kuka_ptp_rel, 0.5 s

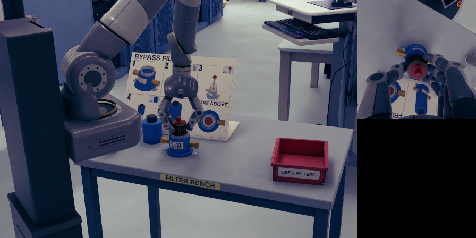R joints 13 41 45 123 -56 42 -91, 443 206 104, -5 4 -100, -81 58 6, 45, tips 0 -33 176, 30 25 178, 0 35 178, -30 25 178. Torso joints 859. Base. Camera -388 -1175 768, 48 80 -37, 85 -53 -3

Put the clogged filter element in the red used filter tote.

PTP_REL {A1 4.89, A2 -3.91, A3 5.85, A4 0.15, A5 3.31, A6 5.05, A7 -4.62}
GRIP(28.7)
SET_thumb({thumb_x 0.0, thumb_y 7.1, thumb_z -2.6})
SET_index({index_x 0.0, index_y -5.1, index_z -1.2})
SET_middle({middle_x 0.0, middle_y -6.0, middle_z -0.7})
SET_ring({ring_x 0.0, ring_y -3.4, ring_z -2.0})
SET_torso({t1 1.5})
